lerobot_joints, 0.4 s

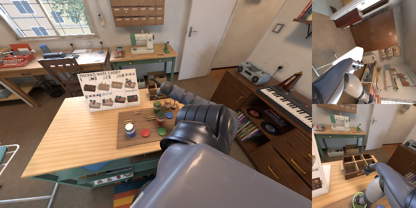R joints -31 48 30 124 17 -80 101, 390 -548 162, 45 4 -89, 8 -100 0, 73, tips 15 2 125, 24 90 126, 6 90 126, -10 40 66, -21 40 59. L joints 48 39 -8 132 8 -97 148, 555 337 573, 96 -23 17, -28 -86 42, 96, tips 15 12 123, 21 -106 124, 4 -106 125, -13 -107 122, -28 -104 102. Torso joints 780. Base. Head -57 47. Camera 93 -66 675, 37 -56 -74, -83 -55 0
{"right_j1.pos": -31.0, "right_j2.pos": 48.4, "right_j3.pos": 30.2, "right_j4.pos": 123.6, "right_j5.pos": 17.3, "right_j6.pos": -80.4, "right_j7.pos": 101.3, "right_grip.pos": 76, "right_thumb_x.pos": 15.3, "right_thumb_y.pos": 2.2, "right_thumb_z.pos": 124.9, "right_index_x.pos": 23.9, "right_index_y.pos": 90.3, "right_index_z.pos": 125.7, "right_middle_x.pos": 6.2, "right_middle_y.pos": 90.2, "right_middle_z.pos": 125.7, "right_ring_x.pos": -10.1, "right_ring_y.pos": 40.4, "right_ring_z.pos": 66.2, "right_little_x.pos": -21.3, "right_little_y.pos": 39.5, "right_little_z.pos": 59.4, "left_j1.pos": 47.5, "left_j2.pos": 39.0, "left_j3.pos": -7.5, "left_j4.pos": 132.3, "left_j5.pos": 8.5, "left_j6.pos": -96.9, "left_j7.pos": 147.9, "left_grip.pos": 100, "left_thumb_x.pos": 15.0, "left_thumb_y.pos": 12.0, "left_thumb_z.pos": 123.1, "left_index_x.pos": 21.1, "left_index_y.pos": -105.7, "left_index_z.pos": 124.2, "left_middle_x.pos": 4.0, "left_middle_y.pos": -106.2, "left_middle_z.pos": 125.3, "left_ring_x.pos": -12.6, "left_ring_y.pos": -106.9, "left_ring_z.pos": 121.5, "left_little_x.pos": -28.2, "left_little_y.pos": -104.4, "left_little_z.pos": 102.2, "t1.pos": 779.9, "forward.pos": 0.0, "left.pos": 0.0, "turn_left.pos": 0.0, "pan.pos": -56.6, "tilt.pos": 47.4}

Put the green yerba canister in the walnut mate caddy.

{"right_j1.pos": -30.7, "right_j2.pos": 42.5, "right_j3.pos": 23.2, "right_j4.pos": 128.1, "right_j5.pos": 5.9, "right_j6.pos": -83.0, "right_j7.pos": 110.3, "right_grip.pos": 76, "right_thumb_x.pos": 15.4, "right_thumb_y.pos": 2.3, "right_thumb_z.pos": 124.9, "right_index_x.pos": 23.8, "right_index_y.pos": 90.5, "right_index_z.pos": 125.7, "right_middle_x.pos": 6.1, "right_middle_y.pos": 90.4, "right_middle_z.pos": 125.7, "right_ring_x.pos": -10.2, "right_ring_y.pos": 40.5, "right_ring_z.pos": 65.7, "right_little_x.pos": -21.0, "right_little_y.pos": 39.5, "right_little_z.pos": 59.4, "left_j1.pos": 47.5, "left_j2.pos": 39.0, "left_j3.pos": -7.6, "left_j4.pos": 132.2, "left_j5.pos": 8.5, "left_j6.pos": -96.8, "left_j7.pos": 147.9, "left_grip.pos": 100, "left_thumb_x.pos": 15.0, "left_thumb_y.pos": 12.0, "left_thumb_z.pos": 123.1, "left_index_x.pos": 21.1, "left_index_y.pos": -105.6, "left_index_z.pos": 124.2, "left_middle_x.pos": 4.0, "left_middle_y.pos": -106.2, "left_middle_z.pos": 125.3, "left_ring_x.pos": -12.6, "left_ring_y.pos": -106.9, "left_ring_z.pos": 121.5, "left_little_x.pos": -28.2, "left_little_y.pos": -104.3, "left_little_z.pos": 102.2, "t1.pos": 780.0, "forward.pos": -0.1, "left.pos": 0.0, "turn_left.pos": 0.0, "pan.pos": -56.5, "tilt.pos": 47.4}
